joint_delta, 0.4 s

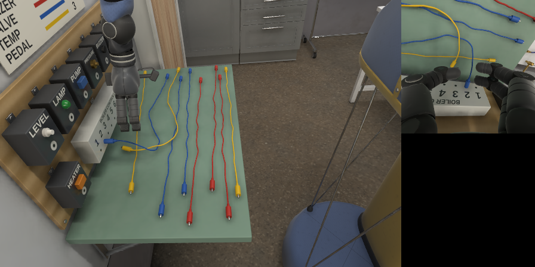R joints 103 26 -116 100 -58 4 63, 800 -39 942, 11 15 -98, -21 97 13, 28, tips 0 -27 160, 15 24 160, -15 24 160. Torso joints 737. Base. Camera 534 523 1410, 10 -73 -67, -99 -4 -9

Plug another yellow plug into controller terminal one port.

R514470477487520535336502t500500499i500502500m500501500 T499 B500500500
